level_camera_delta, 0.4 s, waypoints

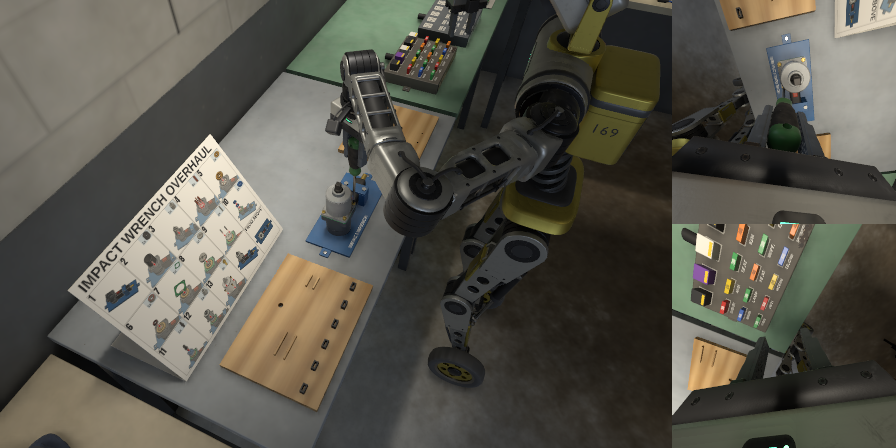R 380 721 1319, 0 100 0, 97 0 26, 46. L 41 669 711, -1 100 -1, -68 0 74, 32. Base. Camera 911, 0 79 62, 100 0 0

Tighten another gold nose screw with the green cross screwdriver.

R500500500 L500502500500535500468 B500500500
